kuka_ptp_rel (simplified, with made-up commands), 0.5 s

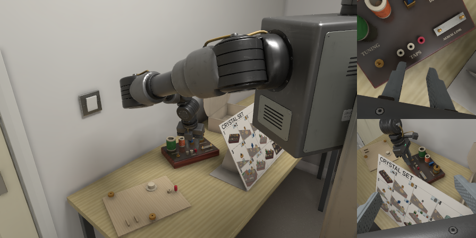R joints 53 52 -38 123 -64 5 -111, 493 -161 401, 25 80 -54, 97 -21 14, 110. L joints 66 33 -92 89 -57 -24 -76, 556 195 102, 24 -16 -96, -56 -83 0, 32. Torso joints 891. Base. Camera -420 532 709, 87 -25 -42, -29 -96 -3

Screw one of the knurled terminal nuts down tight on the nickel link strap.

L: PTP_REL {A1 -4.31, A2 6.83, A3 1.76, A4 9.00, A5 -3.25, A6 -8.77, A7 21.85}
L: GRIP(35.5)
